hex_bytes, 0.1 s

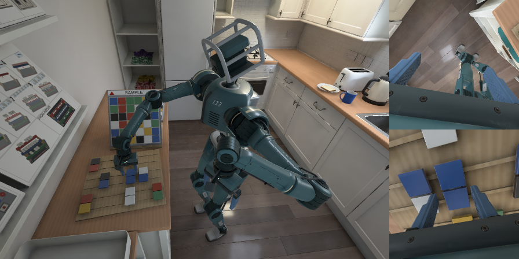R -314 824 657, 1 100 0, -98 1 -22, 57. L 108 580 381, 0 100 0, -67 0 74, 110. Base. Camera 876, 2 62 78, 100 -4 0

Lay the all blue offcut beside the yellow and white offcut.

80F7FD85A8008008007B1800800800800800800000800800800
